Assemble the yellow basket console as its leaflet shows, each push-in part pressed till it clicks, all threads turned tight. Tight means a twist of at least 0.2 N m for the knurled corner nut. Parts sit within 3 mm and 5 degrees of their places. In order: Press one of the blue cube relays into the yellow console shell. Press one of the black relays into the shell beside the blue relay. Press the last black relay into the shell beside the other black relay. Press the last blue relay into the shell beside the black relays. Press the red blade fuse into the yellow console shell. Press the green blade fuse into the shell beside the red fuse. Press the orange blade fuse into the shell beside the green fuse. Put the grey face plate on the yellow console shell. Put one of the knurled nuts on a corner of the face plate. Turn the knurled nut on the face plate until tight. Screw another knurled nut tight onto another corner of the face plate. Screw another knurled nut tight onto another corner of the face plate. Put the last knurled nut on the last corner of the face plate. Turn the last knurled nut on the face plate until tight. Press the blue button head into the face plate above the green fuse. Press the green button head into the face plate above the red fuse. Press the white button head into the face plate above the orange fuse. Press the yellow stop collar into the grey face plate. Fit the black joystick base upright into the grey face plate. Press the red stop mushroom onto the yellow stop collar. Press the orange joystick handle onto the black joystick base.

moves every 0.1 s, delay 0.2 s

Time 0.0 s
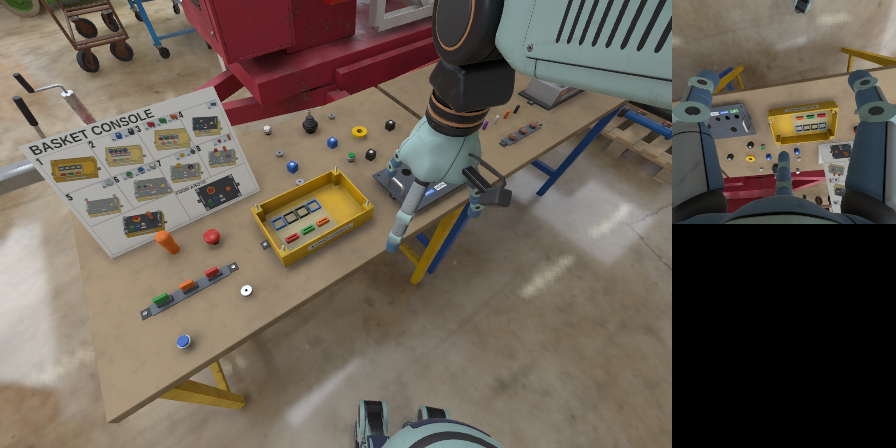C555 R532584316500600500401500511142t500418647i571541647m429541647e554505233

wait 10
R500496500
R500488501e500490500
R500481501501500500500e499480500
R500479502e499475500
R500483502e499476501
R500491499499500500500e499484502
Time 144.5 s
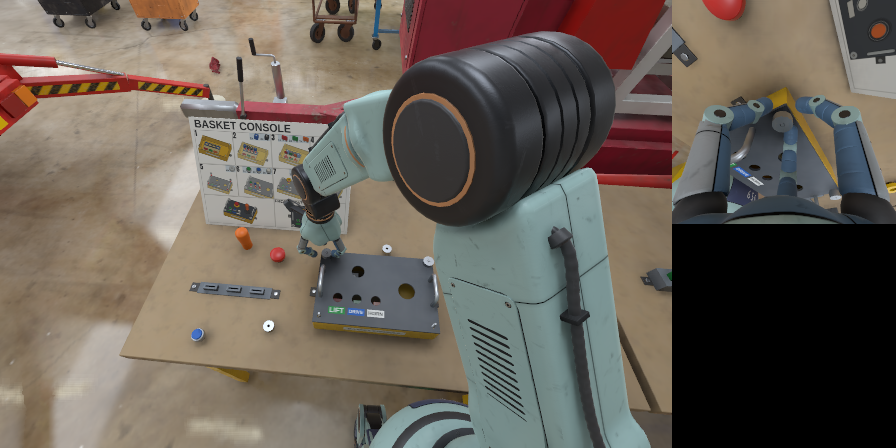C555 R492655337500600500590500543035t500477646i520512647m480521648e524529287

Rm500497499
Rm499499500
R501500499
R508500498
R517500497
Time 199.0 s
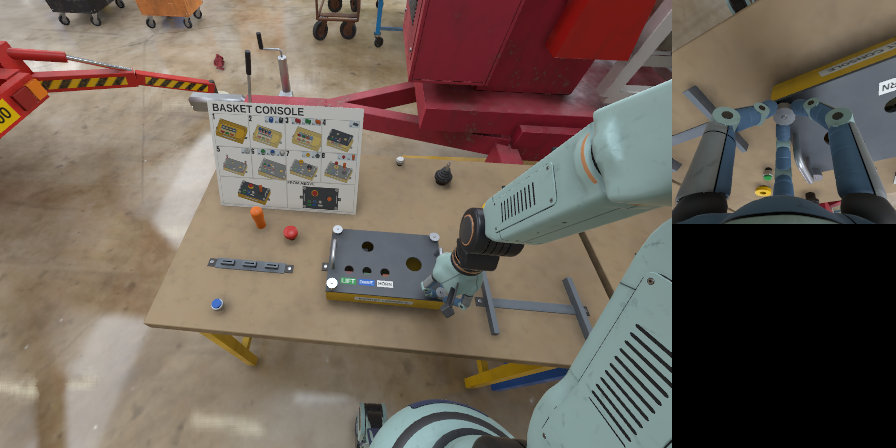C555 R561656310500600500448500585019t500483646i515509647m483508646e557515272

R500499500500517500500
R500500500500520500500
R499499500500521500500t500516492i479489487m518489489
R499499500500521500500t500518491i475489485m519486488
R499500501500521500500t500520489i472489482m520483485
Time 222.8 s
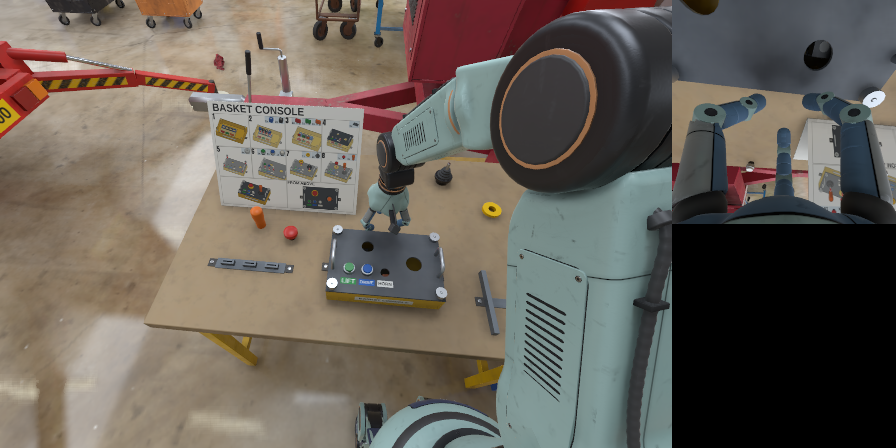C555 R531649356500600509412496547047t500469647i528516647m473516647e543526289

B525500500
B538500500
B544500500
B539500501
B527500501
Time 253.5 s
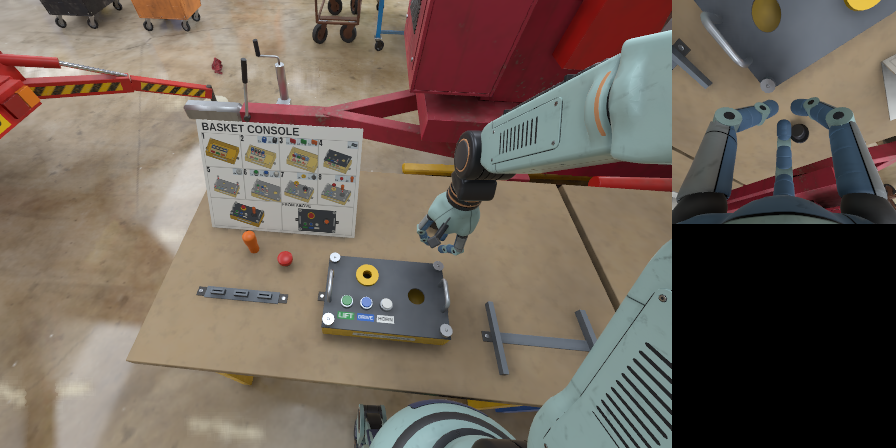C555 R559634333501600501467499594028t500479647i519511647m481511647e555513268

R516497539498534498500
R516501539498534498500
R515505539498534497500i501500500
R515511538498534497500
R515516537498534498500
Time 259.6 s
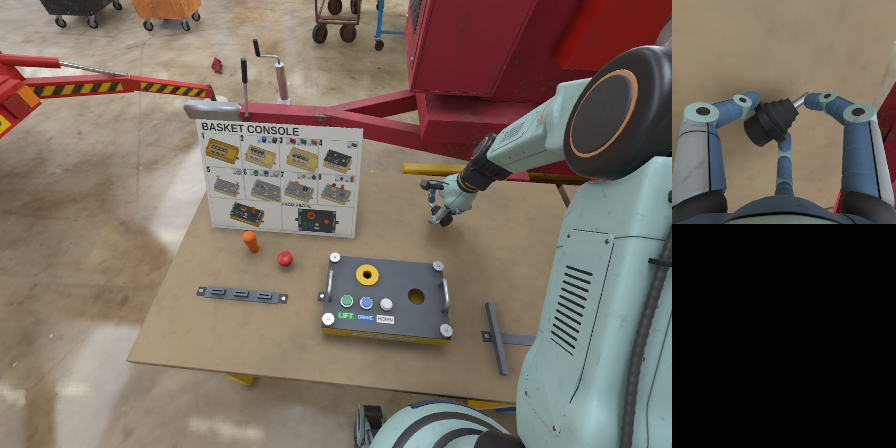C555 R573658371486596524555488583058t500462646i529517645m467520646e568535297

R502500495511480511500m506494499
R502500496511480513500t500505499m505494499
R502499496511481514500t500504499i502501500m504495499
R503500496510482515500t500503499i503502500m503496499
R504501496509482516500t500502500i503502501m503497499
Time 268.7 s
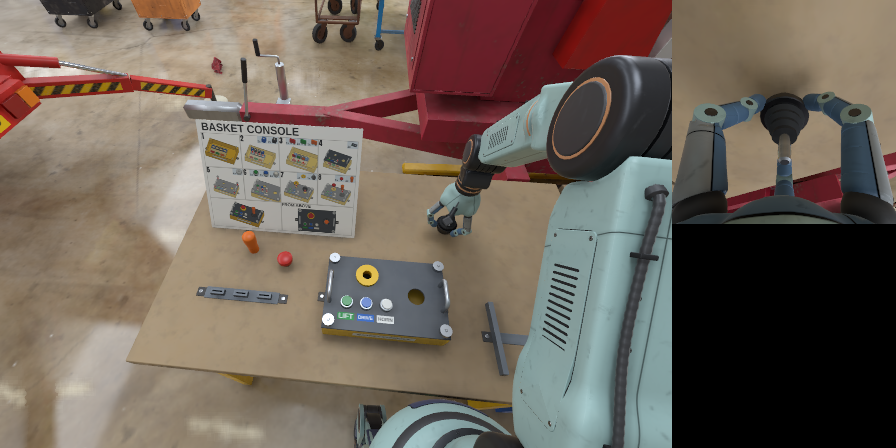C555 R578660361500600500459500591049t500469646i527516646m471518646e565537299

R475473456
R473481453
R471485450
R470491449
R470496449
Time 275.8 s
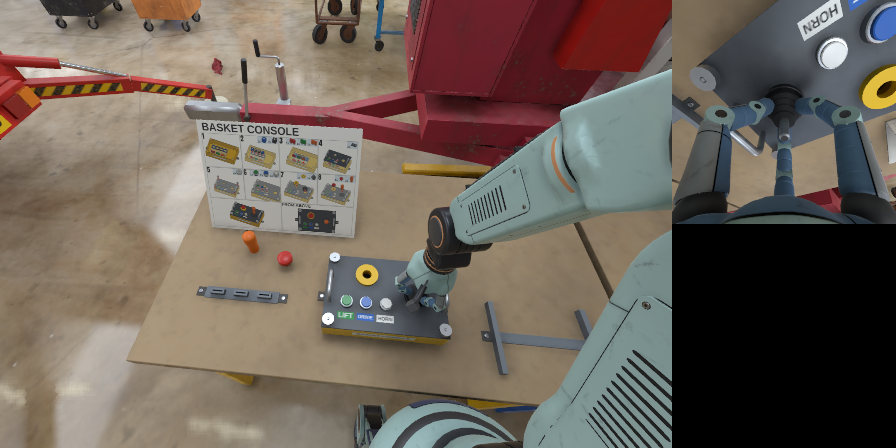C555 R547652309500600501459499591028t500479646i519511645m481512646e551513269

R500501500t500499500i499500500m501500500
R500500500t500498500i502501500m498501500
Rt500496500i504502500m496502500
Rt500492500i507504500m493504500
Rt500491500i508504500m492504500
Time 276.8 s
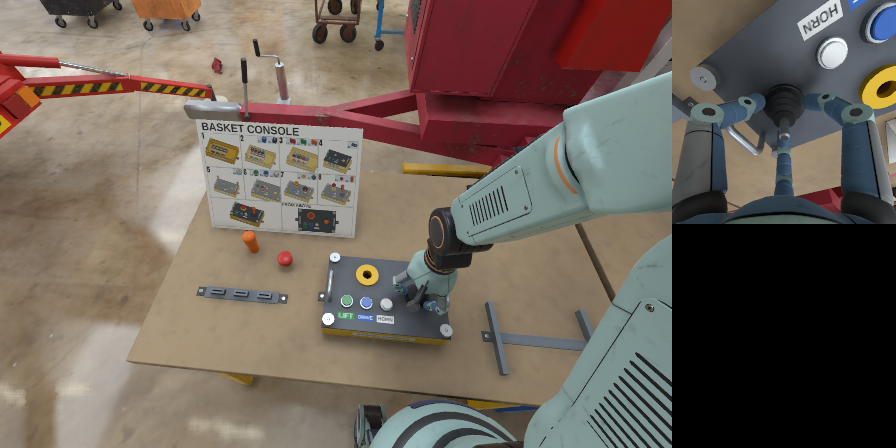C555 R547652309500600501459499591049t500468646i528516646m472516646e551512268

R477472508
R459479514
R446487520
R441493522
R439497522
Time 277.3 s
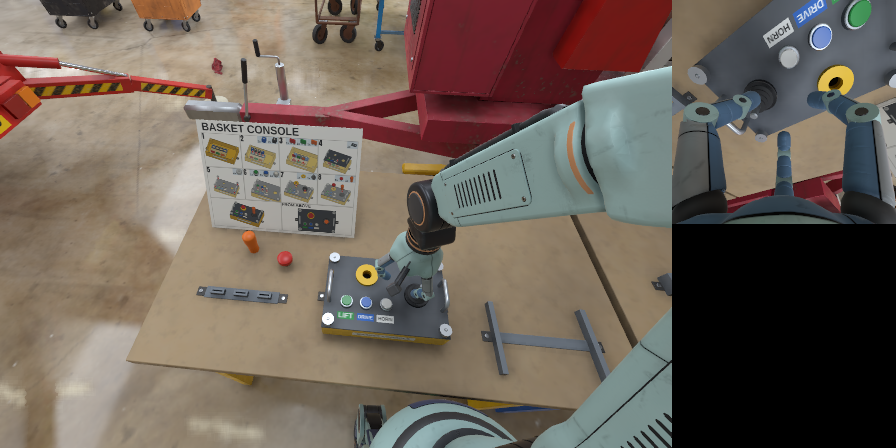C555 R534639314500600501459499591059t500462646i533519646m467519646e549509260

R439500522
R438503522
R438506522
R438510522
R438515522
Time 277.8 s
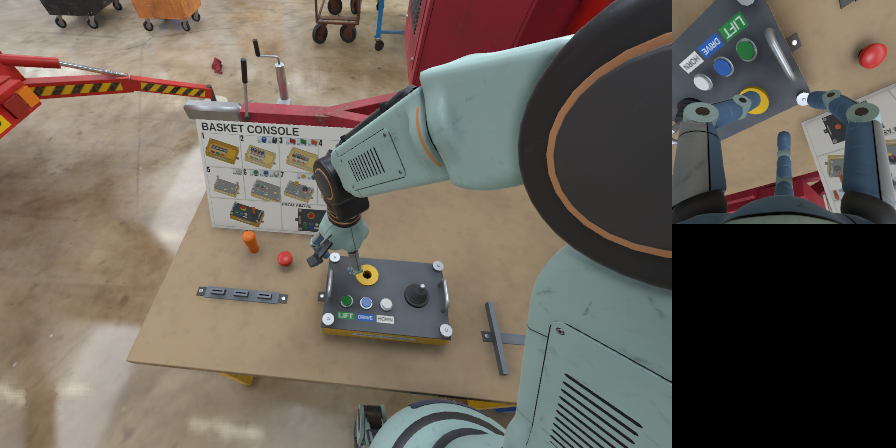C555 R501638326501600501459500591060t500462646i533519646m467519646e535515270

R442522521500500501500
R447528520
R463531514
R478531507
R491520503
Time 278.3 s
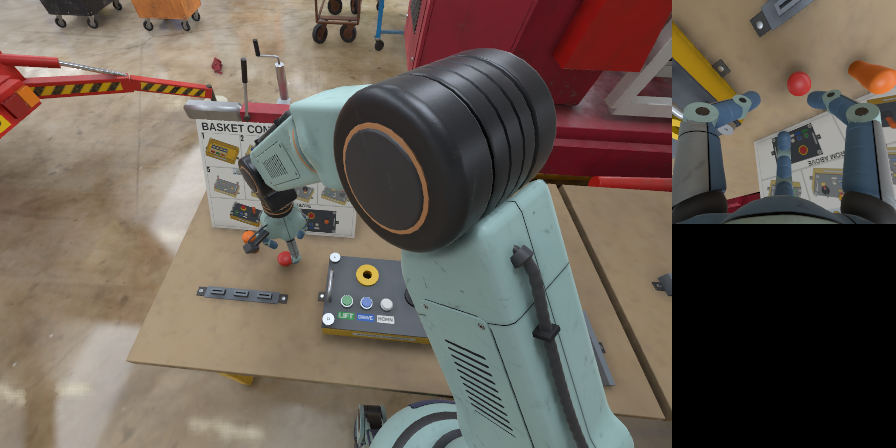C555 R471649337501600500459501591060t500462646i533519646m467519646e516531284

R498507501
hold
hold
R500511500
R499522500
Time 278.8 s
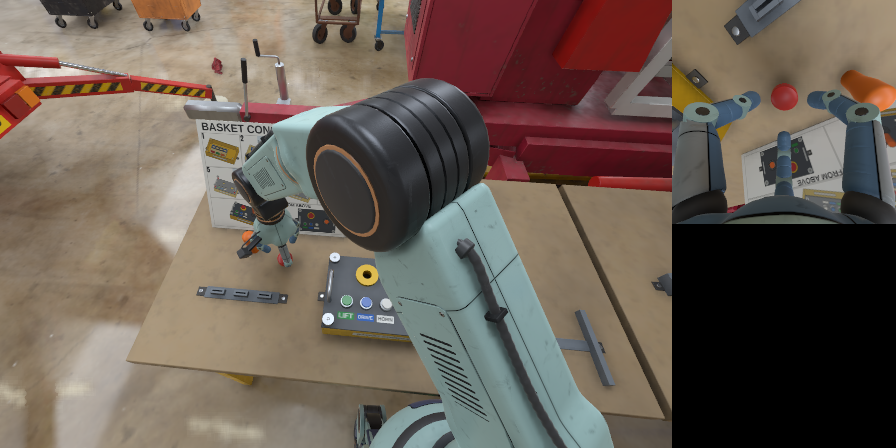C555 R467655339500600500459500591060t500462646i533519646m467519646e511538288

R499524500
R500518500
R501511500
hold
hold
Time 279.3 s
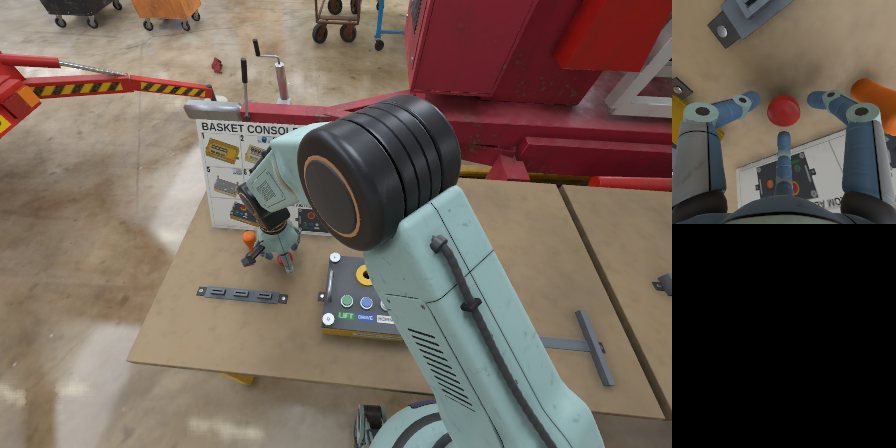C555 R467665339500600500459500591060t500462646i533519646m467519646e508542291

Rt500504500i497498500m504498500
hold
Rt500504500m504498500
Rt500504500i497498500m504498500
Rt500504500i497498500m504498500
Rt500504501i497498501m504498501
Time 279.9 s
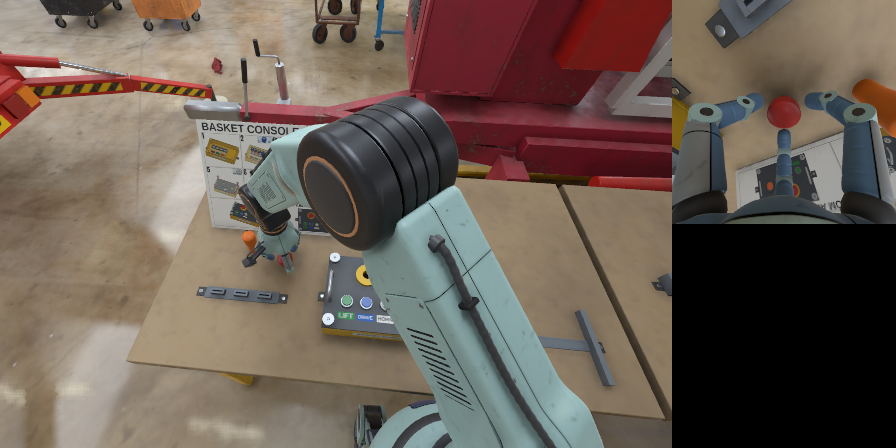C555 R467665339500600501459500591052t500466646i530517646m471517646e508543291

Rt500504501i497498501m504498501
Rt500504500i497498500m504497500
Rt500506500i495498500m505497500
Rt500506500i495498500m505497500
Rt500502500i496498500m501499500
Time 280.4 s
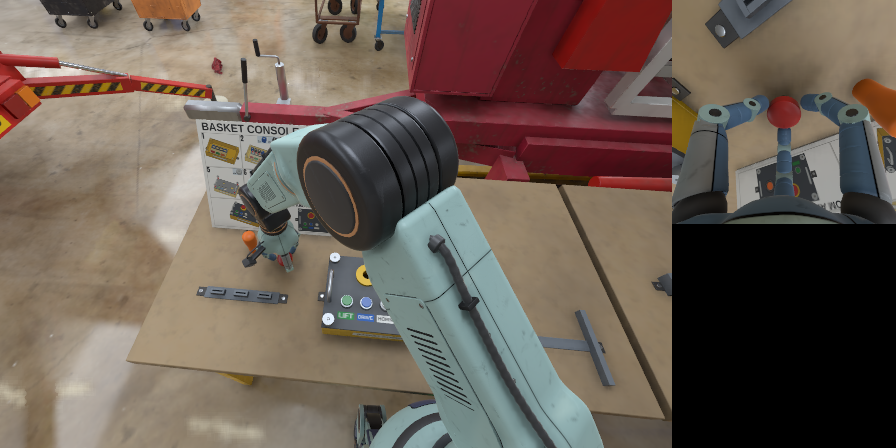C555 R467665339500600501459500591040t500473647i526514647m477514647e508543291

Rt500502499i499499499m503498498
Rt500511495i488493494m514491493
Rt500520491i478487488m524485486
Rt500525488i471483483m530482481
hold
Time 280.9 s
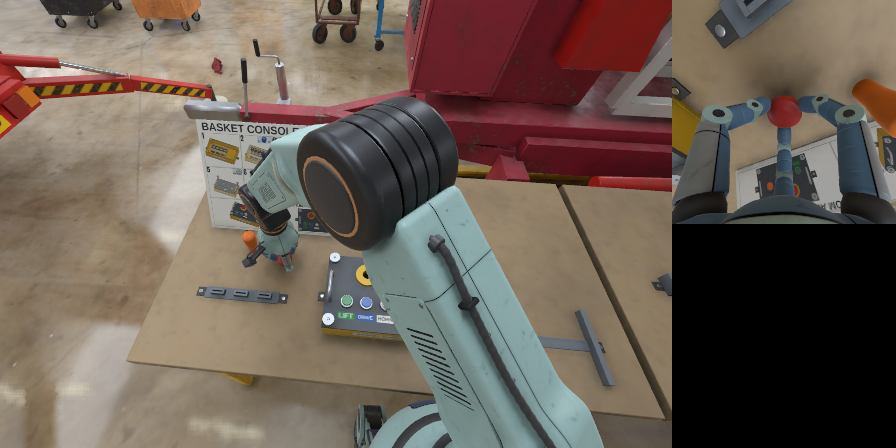C555 R467665339500600501459500591034t500476646i522513646m479513647e508543291

Ri473484484
Rt500518492i479488490m522486488
Rt500517493i481489491m520487489
R500497499
R503483499499499500500i480488490
R508467498499498500500
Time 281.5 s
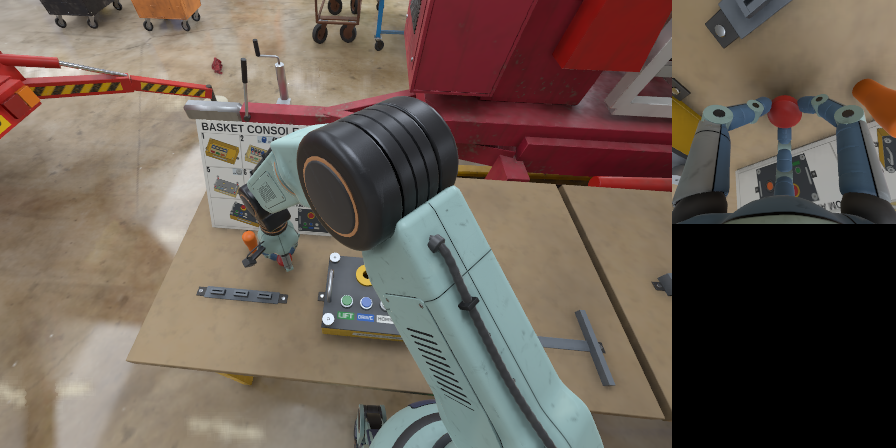C555 R467665339500600500459500591033t500476646i522513646m480512646e508543291

R524459493500493500500
R540460487500487500500t500519492i479488489m522486488
R551465485500485500500
R556469483500484500500t500521490i476486487m524484486
R559474482500484499500t500523488i474484484m527483483
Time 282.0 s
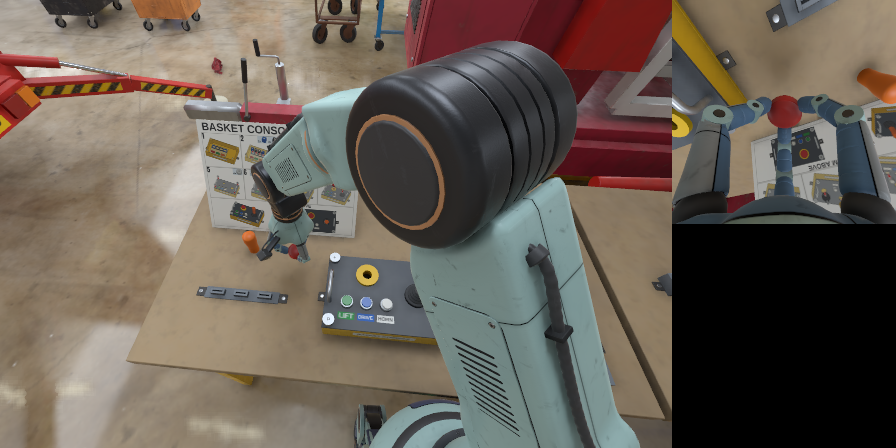C555 R479647335499600500447499585033t500476646i522513646m480512646e518530284

R561481481500484499500t500524488i472484483m528482482
R558492482499485499500
R553503484499486499500
R538516489500489499500
R521523493500493499500
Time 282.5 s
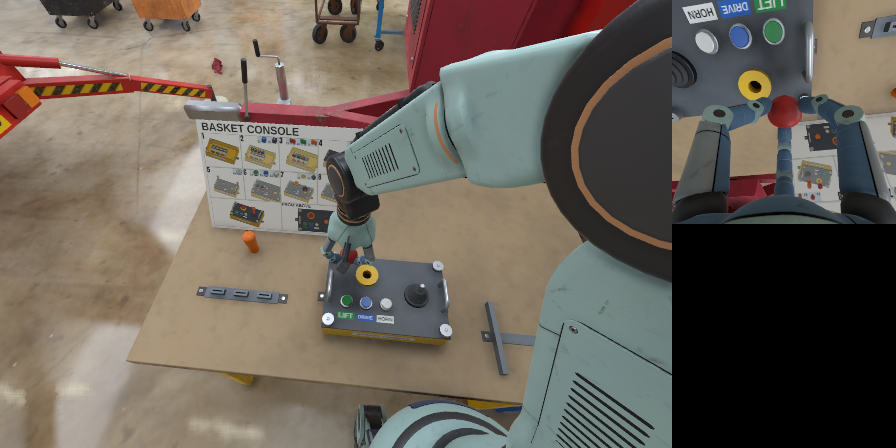C555 R511638325499600501425499566032t500477646i522513646m480513646e537515270

R509517497499496499500
hold
Rt500521490i476485486m525483485
Rt500517492i481488490m520486489
R500501500
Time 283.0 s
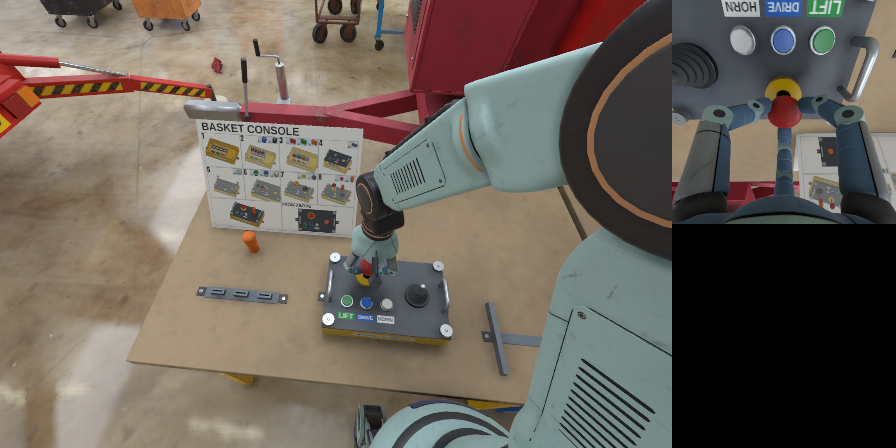C555 R519645322499600500419499558032t500477646i522513646m480513646e541515271

R500505500501500499500
R501509500502500499500
R501511500502500500500
R500509500
R500506500
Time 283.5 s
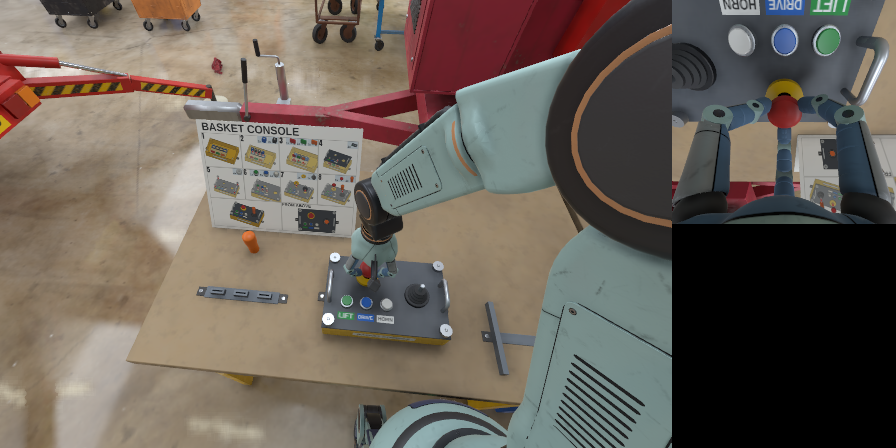C555 R520648322500600502419499558033t500476646i522513646m480512646e540516272

hold
hold
hold
R500503500
R500506500
R500507500
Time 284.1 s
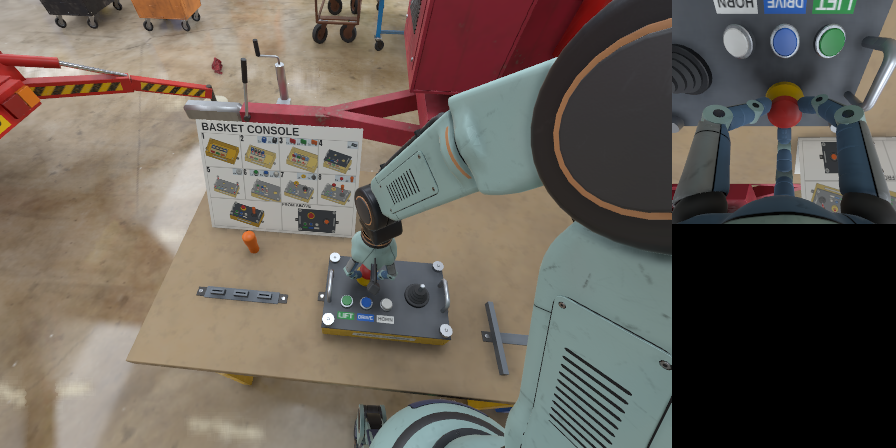C555 R519650322500600503419499559033t500476646i522513646m480512646e539517274

R500506500
R500508500t500519491i478486488m523485487
R500509500t500522490i476484487m525483485
R500509500t500523489i473484484m529483482
hold
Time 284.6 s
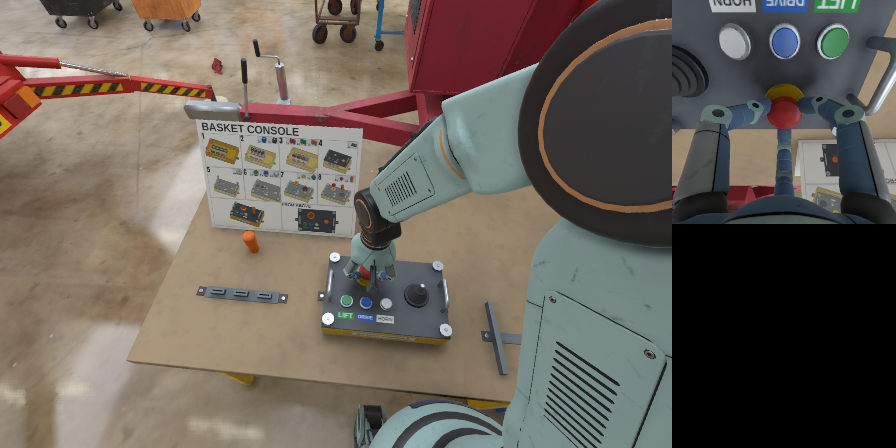C555 R519652322500600503419498559032t500476646i521513645m480512646e539518276

hold
R500504500t500512496i485491494m516490493
R500501500t500499500i500499500m500499500
R500501500t500498500i502501500m498501500
Rt500496500i503502500m497502500
Rt500493500i506504500m493504500
Rt500492500i508504501m492504500
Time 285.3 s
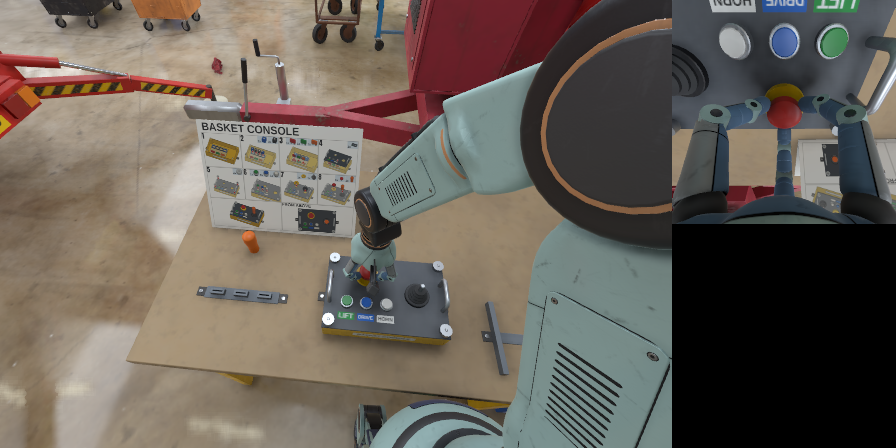C555 R519651322500600502419499559037t500474646i523514646m478513647e539517275

Rt500495500i504502501m494503500
Rm498501500
R500497500t500499500i501500500m499500500
R497485501
R492472503500502500500
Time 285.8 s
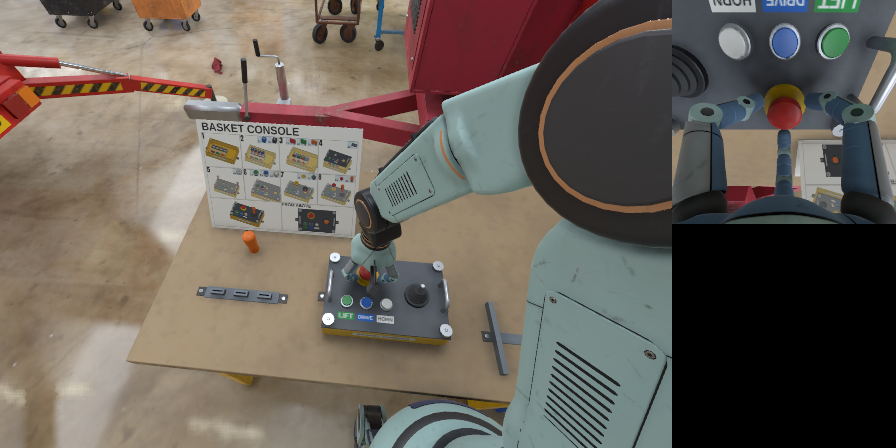C555 R519652322500600502419499559052t500466646i529517647m470517647e539518276

R478470508500505500500
R463475513500508500500
R453485517499510500500
R447492520499511500500
R444497521499511501500
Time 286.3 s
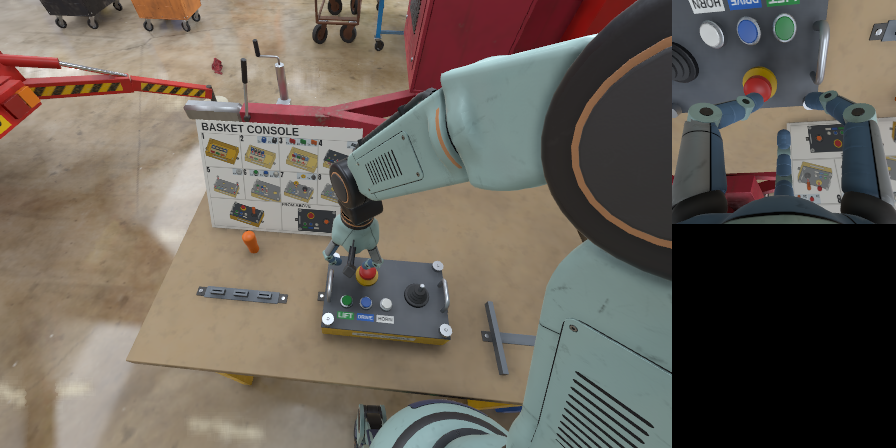C555 R507638327501600503425499566053t500466646i530517646m470517647e538515270

R445501520500510501500
R445504520500510501500
R444506520500511501500
R445509520500511501500
R446511520500510501500
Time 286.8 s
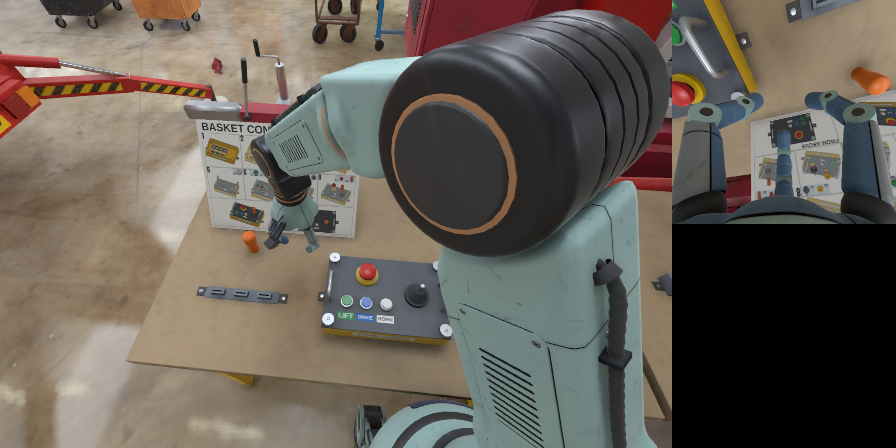C555 R477638338501600501440500580053t500466646i530517646m470517647e522525280

R447514519500510501500
R449516518500510501500
R460517515500508501500
R473516510500505501500
R486511505
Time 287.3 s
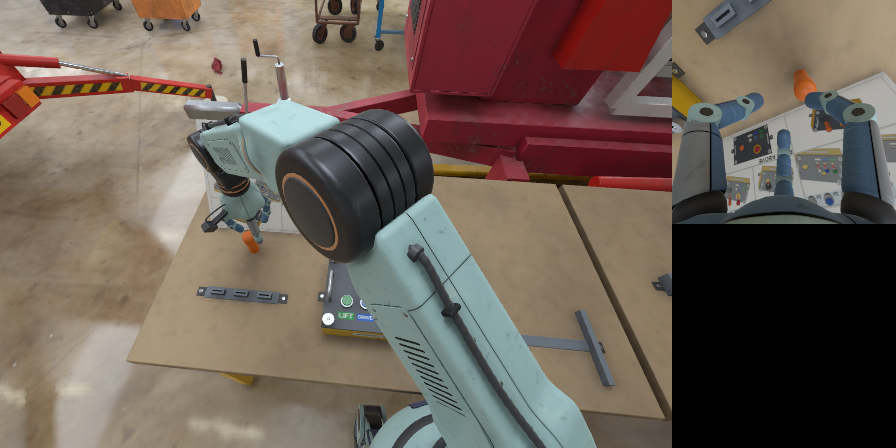C555 R449644348501600499456501590053t500466646i530517646m470517647e504545290

hold
R501500501501500501500
hold
R500501500
R499506500
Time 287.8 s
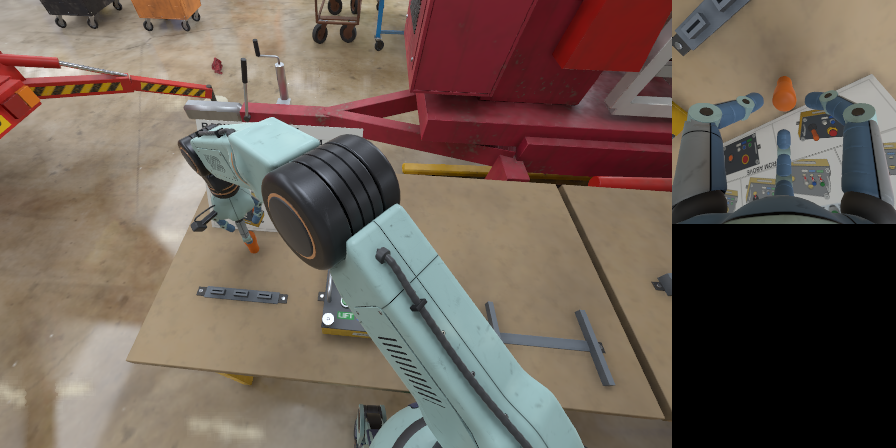C555 R443648350500600500459500591053t500466646i530517646m470517647e499553292

R499512500
R500515500
R500516500
R500516500
R500516500
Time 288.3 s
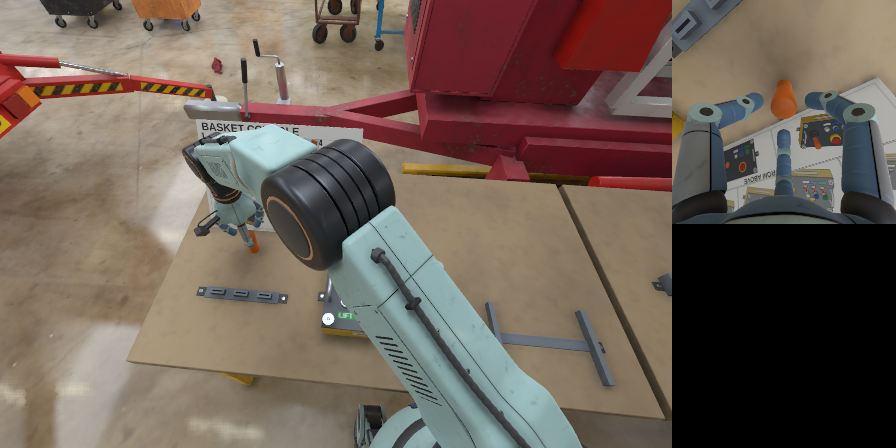C555 R443653350500600500459500591053t500466646i530517646m470517647e498555293

R500515500
R500515500
R500515500
R500516500
R500515500
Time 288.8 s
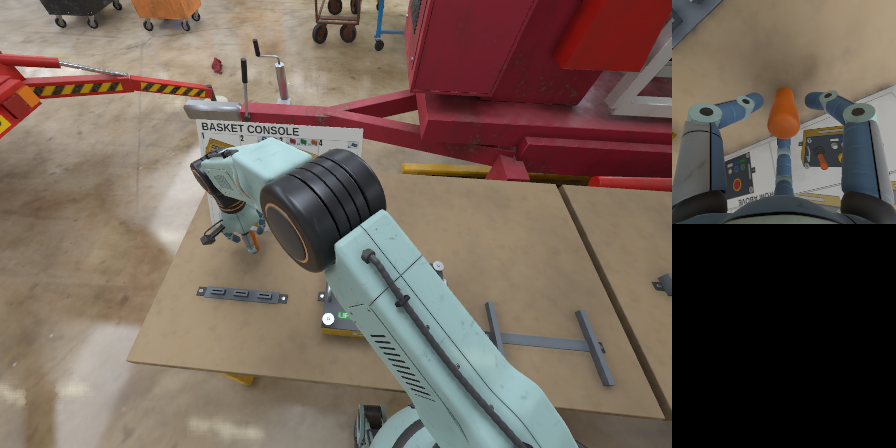C555 R443662350500600500459500591053t500466646i530517646m470517647e497559295

R500513500
R500507500
hold
hold
Rt500504500i496498500m505498500
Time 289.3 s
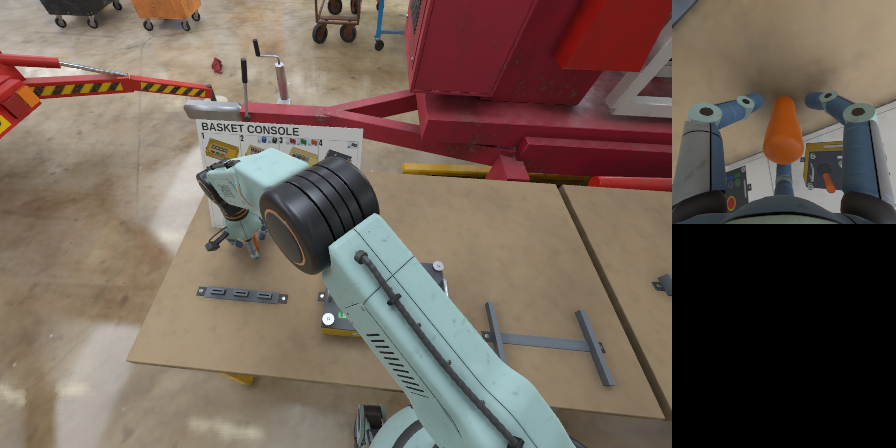C555 R443668350500600500459500591053t500466646i530517646m470517647e496563296

hold
Ri496498500m505497500
Rt500504500i496498500m504497500
Ri496498500m504497500
R500501500t500504500i496498500m504497500
Rt500504500i496498500m505497500
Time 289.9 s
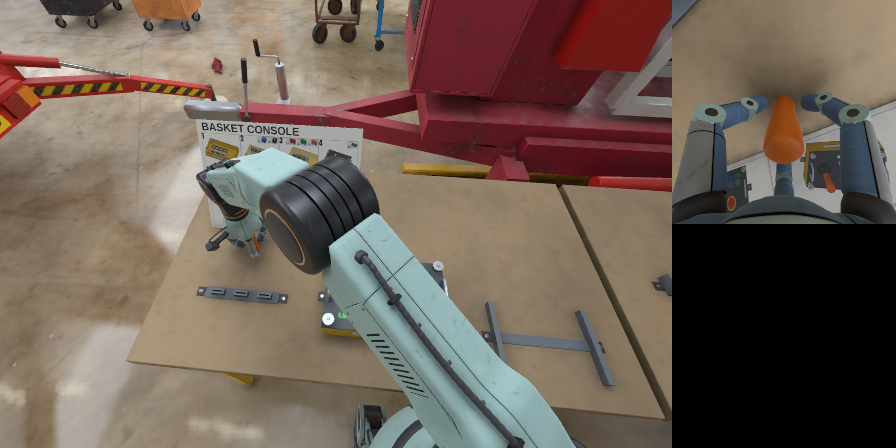C555 R443668350500600500459500591042t500471646i525515646m476514647e496563296

R500500500i496498501m505498500
Rt500504501i496498501m505498500
Rt500504501i496497500m505497500
Rt500504501i495497500m505497500
Rt500506500i495497500m505497500
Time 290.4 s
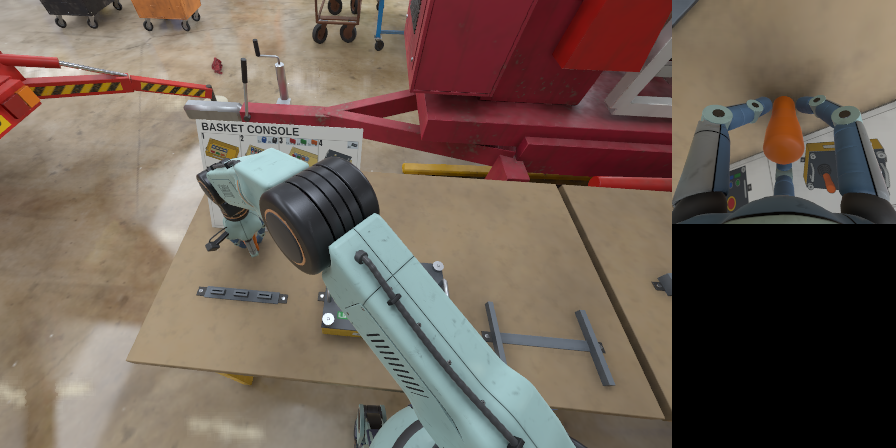C555 R443668350500600500459500591029t500477647i520512647m482511647e496563296

Rt500502499i499499499m501499499
Rt500510495i487493493m513492493
Rt500519489i476486484m524486483
Rt500526485i469482477m531482476
Rt500525486i471482478
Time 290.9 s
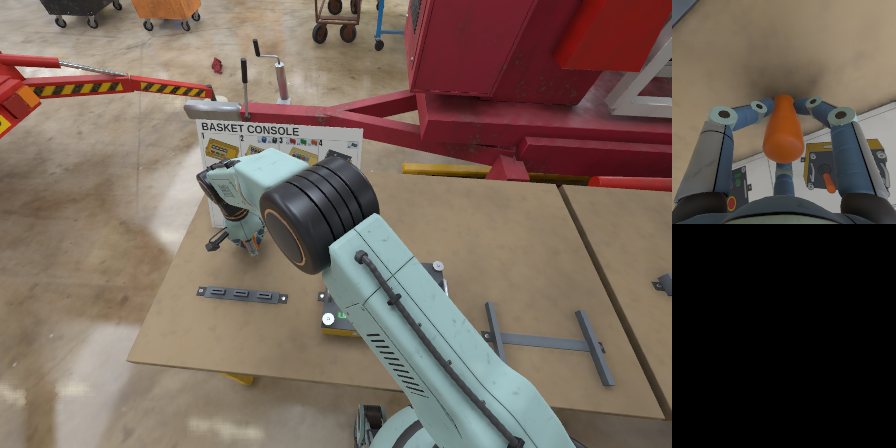C555 R443668350500600500459500591021t500480646i517510646m486508647e496563296

Rm529482478
hold
Ri472482479
hold
R502492499
R505477498
